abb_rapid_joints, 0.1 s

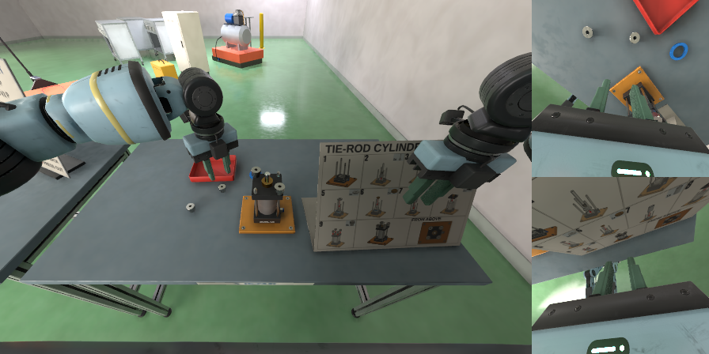R joints 113 64 -68 120 99 -107 -119, 417 -310 220, 0 1 -100, -7 -100 -1, 26. L joints 123 28 -92 89 96 -92 -82, 542 128 172, 1 1 -100, 60 -80 0, 36. Torso joints 414. Base. Head 0 45. Camera 191 0 503, 71 0 -71, 0 -100 0
T_ROB_R: MoveAbsJ [113.5,64.1,-68.2,119.8,99.2,-107.1,-119.3], vmax, fine, tool0;
T_ROB_R: g_MoveTo 25.6;
T_ROB_L: MoveAbsJ [123.4,27.9,-91.6,89.4,95.8,-92.3,-81.5], vmax, fine, tool0;
T_ROB_L: g_MoveTo 35.9;
Set_torso [414.3];
Set_base [0.0,0.0,0.0];
Set_head [0.3,45.0];

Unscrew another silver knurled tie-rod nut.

T_ROB_R: MoveAbsJ [113.5,64.1,-68.1,119.7,99.3,-107.1,-119.3], vmax, fine, tool0;
T_ROB_L: MoveAbsJ [125.1,23.0,-90.5,86.2,97.0,-93.2,-107.2], vmax, fine, tool0;
Set_base [0.1,-0.1,0.0];
